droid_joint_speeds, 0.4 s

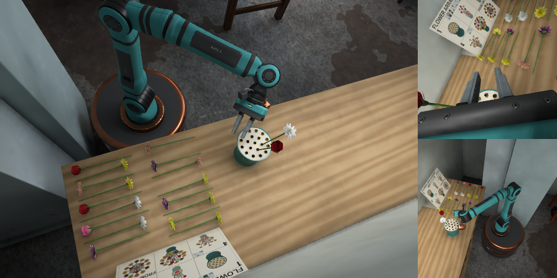R joints -38 -3 101 -55 88 -61, 610 195 1073, 46 -67 -58, -89 -37 -28, 28. Base. Camera 832 -183 1968, -26 28 -92, 51 85 11

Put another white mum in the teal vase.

[0.41, -0.16, 0.19, 0.04, -0.16, 1.02, 0.75, 0.000, 0.000, 0.000]
